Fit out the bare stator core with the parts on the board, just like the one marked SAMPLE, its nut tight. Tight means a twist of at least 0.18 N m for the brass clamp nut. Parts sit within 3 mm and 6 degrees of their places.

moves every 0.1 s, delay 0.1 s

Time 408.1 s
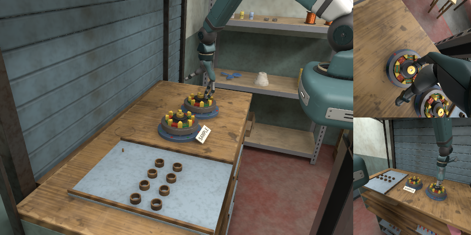C526 R524607549444581517577559474096t515487623i521602625m502607625e567483498

R494500509m504469499
R495500509i501505498m506472499
R498500507502500502500i501503499m504497500
Rm504507501
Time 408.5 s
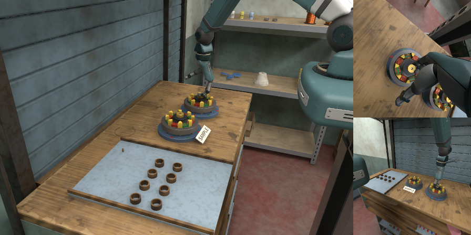C526 R523608550448581527572559462092t515487623i520606624m501582626e566484498

Rm501523501
R499500499i501499500m500523499
R504501495m500523499
R511502492500498500500i500498501m500526498
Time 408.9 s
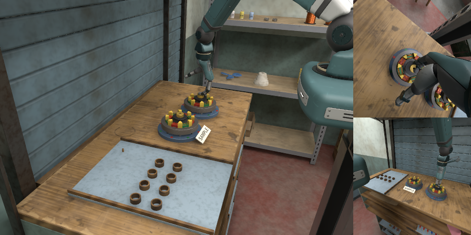C526 R522607552447580528571560463095t515487623i522608623m504587626e566483498

R510503493500479500500i499500500m500528497
R505504495500458500500m500530495
R502505496500446500500m500532494
R501505496499443499500m499534493
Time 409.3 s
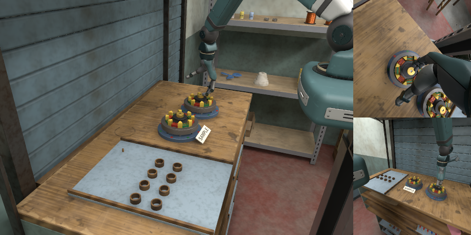C526 R525606549440580511578561486096t515487623i522606624m505592626e568481498

R502506496499443499500m499536492
R503506497500443500500m499537491
R503506498500443500500m499539490
R502505498500443500500m500518495
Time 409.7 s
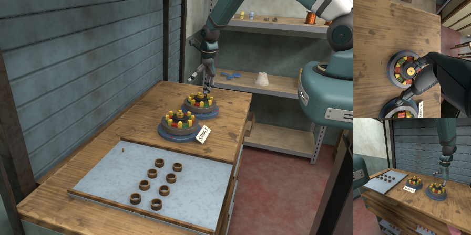C526 R525606546453580463563560549096t515487623i522606624m504608625e570482500

R501500498500443501500m501486505
R500500500501442501500m506483506
R499500503501442501500m508486503
R502501500500442501500m503491502
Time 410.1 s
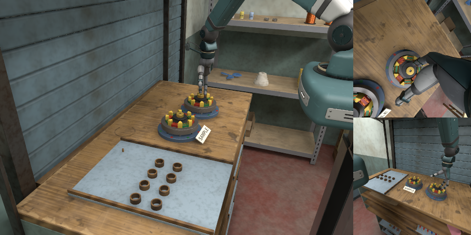C526 R528607544495580440507561579096t515487623i522606624m502615624e569486502

R503499499500443501500m501496501
R503499499500443500500
R502500501500443500500
R503501502500443500500
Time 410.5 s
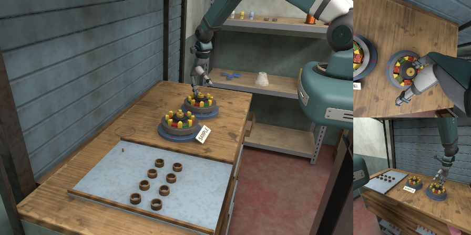C526 R531607545542580456445560558096t515488623i522606624m504606625e567488502

R503500502500443500500
R502499502500444500500
R501500502500444500500
R500500502500444500500
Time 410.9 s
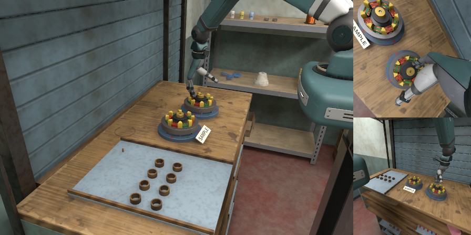C526 R532607547560580502420560497096t515487623i522606624m504606625e565488500

R500500502500443500500
R500500503500444500500
R499500503500444500500
R498500503500443500500
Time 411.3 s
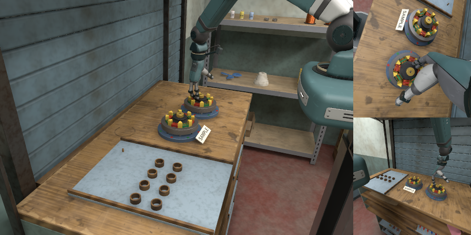C526 R531607550539580546448560439096t515487623i522606624m504607625e564486498

R498500502500443500500
R498500501500446500500
R499500501500465500500
R499500501500486500500
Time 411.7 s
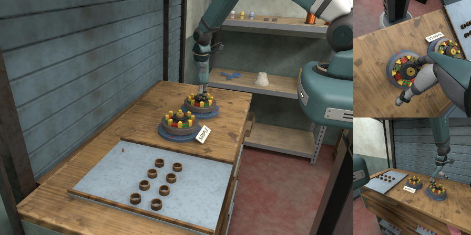C526 R529608551493580560510560421096t515487623i522606624m504607625e565483497

R498500507
R497500513
R497500512m501497500
R499501507501503501500m501492502
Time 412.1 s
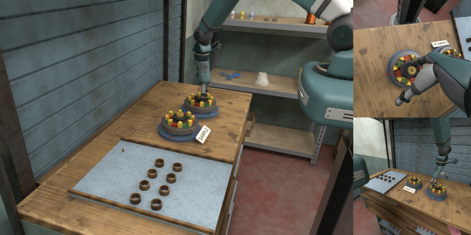C526 R528607554485580558520560422096t515487623i522606624m503613624e565484498

R503501504501521501500m502488503
R507501503501543501500m502485503
R509502502501555501500m502484503
R509501500501558501500m501482504
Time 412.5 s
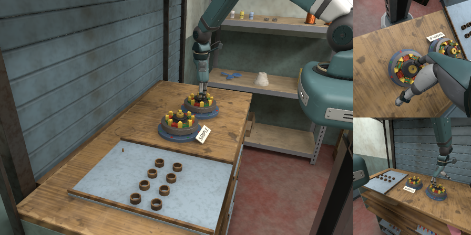C526 R530607554504580559496560420096t515487623i522606624m504616623e565485498

R508501498501558501500m501480504
R508502497501558501500m500478504
R507502496501558501500m500476504
R506502494500558500500m500475504
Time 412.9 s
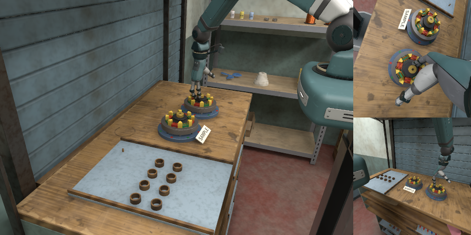C526 R534607551547580538438560450096t515487623i522606624m505615623e565487499

R505502492499558500500m500474504
R505502490499557500500m502474503
R503501488499557499500m503474502
R500501487498558499500m504475502
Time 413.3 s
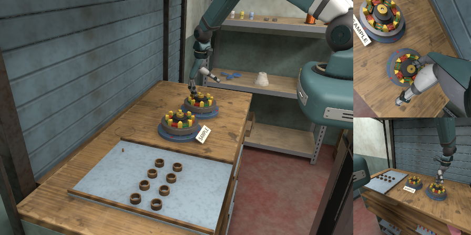C526 R534607547559580492421559513096t515487623i522606624m501610625e567487501

R498501488498557499500m504474502
R496502488498557499500m505475502
R494502489498557499500m505475501
R492502490497557499500m505475501
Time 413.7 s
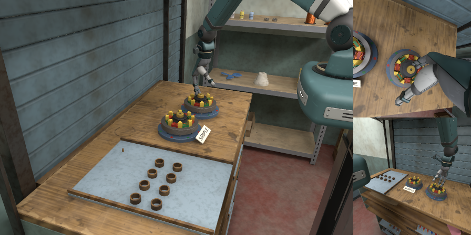C526 R532607543531581451456558568096t515488623i522606624m501608625e568485501

R491502492497557499500m505474501
R491502494497557499500m505473501
R492502496497557499500
R492503497497557499500m501471501
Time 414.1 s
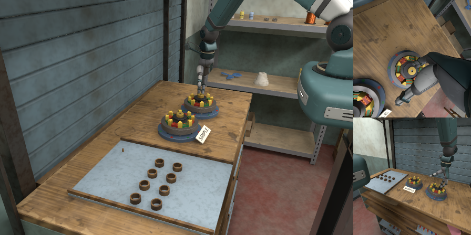C526 R526607543483581443520559578096t515487623i522606624m506610624e569483500

R491502499498557499500m500470502
R491502501498557499500m499468502
R492503503499557499500m499467502
R492502505500557500500m498466501
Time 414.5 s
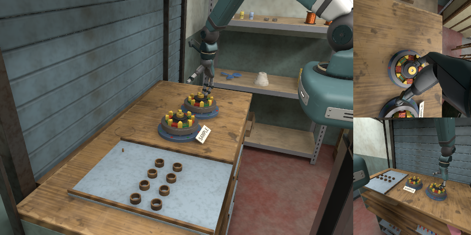C526 R523607546446580473571560536096t515487623i522606624m508611624e569482499

R493502507500558500500m498465501
R494501509501556500500m498464501
R494501509502537501500m498464501
Rm499464500
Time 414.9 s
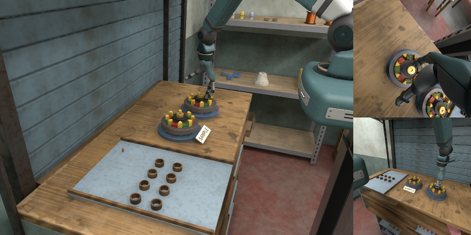C526 R524607550445581519576559472096t515487623i522606624m506609625e567483498

R493500507503503502500
hold
R493499508m504468499
R494499509m506469499
